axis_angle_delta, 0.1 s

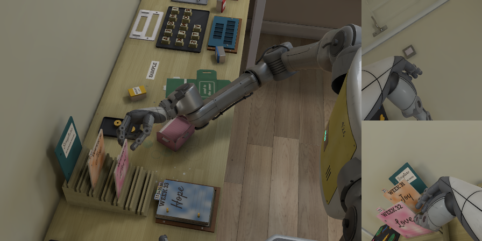R 634 -101 136, 16 95 -26, 99 -16 3, 12, tips 16 37 134, 26 65 135, 7 65 135, -11 43 72. L 486 331 371, 79 -60 12, -61 -79 -2, 104, tips 9 10 133, 25 -112 135, 6 -113 135, -11 -113 131. Base. Camera 360 665 1176, 10 -64 -76, -98 -17 1

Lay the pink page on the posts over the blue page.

right position: -0.1 1.6 0.0; rotation: 0.26 -0.96 0.08 0.6; gripper: 1.1; thumb: 0.0 0.1 -0.1; middle: 0.0 0.0 0.0; ring: 0.0 0.0 0.0
left position: 0.0 0.0 0.0; rotation: 0.16 -0.99 -0.05 0.1
base: 0.0 0.0 0.0
